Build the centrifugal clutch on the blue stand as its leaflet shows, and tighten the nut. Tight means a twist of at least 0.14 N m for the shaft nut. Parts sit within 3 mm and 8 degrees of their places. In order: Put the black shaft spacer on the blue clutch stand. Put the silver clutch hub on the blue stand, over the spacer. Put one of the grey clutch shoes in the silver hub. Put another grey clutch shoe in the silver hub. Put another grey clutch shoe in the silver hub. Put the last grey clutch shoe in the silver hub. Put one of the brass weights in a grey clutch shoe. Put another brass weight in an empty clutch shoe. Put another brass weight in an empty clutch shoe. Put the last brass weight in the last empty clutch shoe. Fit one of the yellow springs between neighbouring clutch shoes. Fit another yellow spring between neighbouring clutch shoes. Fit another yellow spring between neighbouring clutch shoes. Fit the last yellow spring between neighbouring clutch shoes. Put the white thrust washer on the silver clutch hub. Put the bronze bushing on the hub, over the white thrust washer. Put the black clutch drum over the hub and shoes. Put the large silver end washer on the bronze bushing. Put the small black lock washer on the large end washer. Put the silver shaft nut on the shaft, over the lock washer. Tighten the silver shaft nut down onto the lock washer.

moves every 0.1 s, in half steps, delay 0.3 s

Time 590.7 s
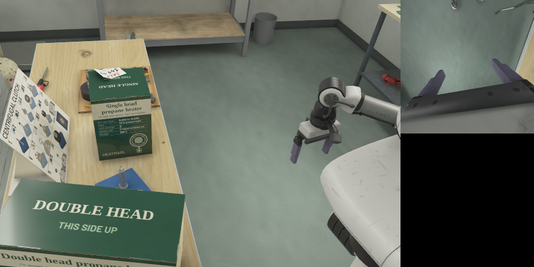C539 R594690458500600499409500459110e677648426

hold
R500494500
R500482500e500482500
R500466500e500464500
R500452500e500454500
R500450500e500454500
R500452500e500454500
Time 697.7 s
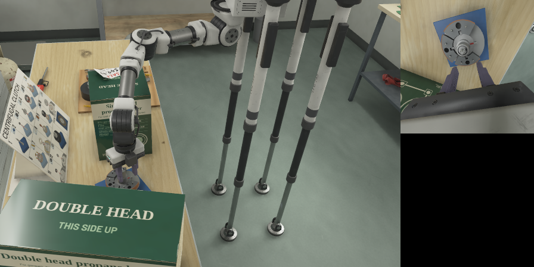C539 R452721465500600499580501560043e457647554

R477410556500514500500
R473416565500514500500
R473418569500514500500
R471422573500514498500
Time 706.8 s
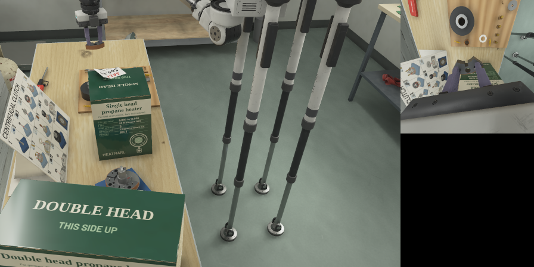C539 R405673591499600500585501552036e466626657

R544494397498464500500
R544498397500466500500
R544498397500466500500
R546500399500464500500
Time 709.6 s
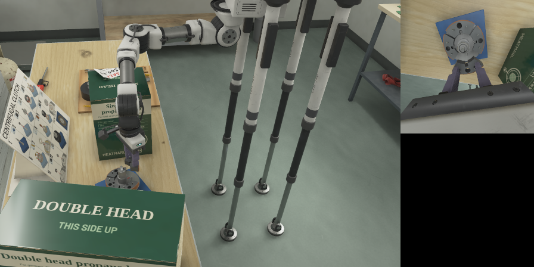C539 R454726479500600499438501579036e449656568

R500508502
R500504502
hold
hold
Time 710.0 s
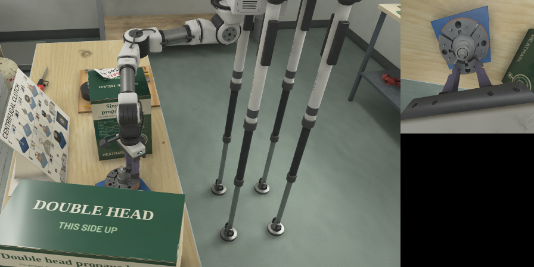C539 R455732479500600499438501579036e449659568

hold
R500500500
R500506500502500502500
R500510500
R500510500
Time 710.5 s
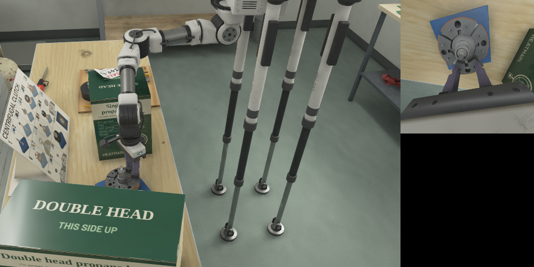C539 R454732479500600499438501579036e449659568

R500510500
R500510500
R500510500
R500508498
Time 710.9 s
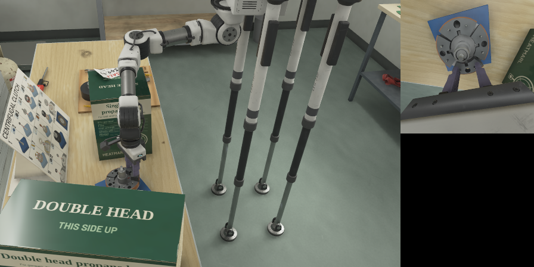C539 R454735479500600500438500579036e449660568

R498512498
R498516498
R500500498
hold
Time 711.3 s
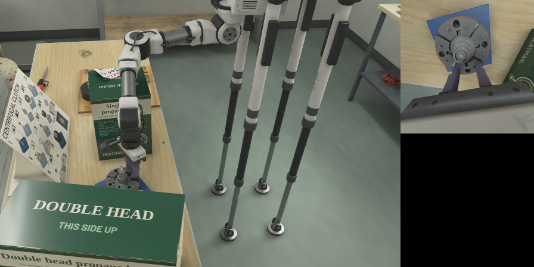C539 R454736479500600499438500579036e450661567

hold
R500498500
hold
hold
hold
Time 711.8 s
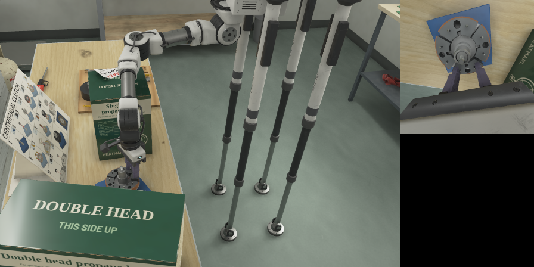C539 R454736479500600500438500579036e450661567

R502498502
hold
R502500500
R500502500
R500506500
